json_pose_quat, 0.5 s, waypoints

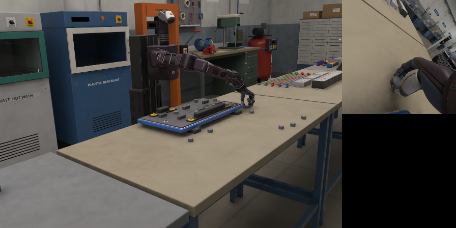R 621 -90 14, 0 0 -100, 69 72 0, 19, tips 12 22 105, 20 55 106, 5 54 105, -8 34 56, -18 33 50. Base. Camera 1048 -1898 468, -44 86 -26, 89 45 -3
{"arm": {"position": [0.621, -0.090, 0.014], "rotation": [0.000, 0.374, 0.927, 0.001], "gripper": 0.019, "thumb": [0.012, 0.022, 0.105], "index": [0.020, 0.055, 0.106], "middle": [0.005, 0.054, 0.105], "ring": [-0.008, 0.034, 0.056], "little": [-0.018, 0.033, 0.050]}, "base": [0.000, 0.000, 0.000]}

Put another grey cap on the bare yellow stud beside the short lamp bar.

{"arm": {"position": [0.621, -0.091, 0.031], "gripper": 0.003, "thumb": [0.013, 0.027, 0.104], "index": [0.020, 0.051, 0.105], "middle": [0.005, 0.052, 0.104], "ring": [-0.008, 0.034, 0.052], "little": [-0.018, 0.033, 0.048]}, "base": [0.000, 0.000, 0.001]}
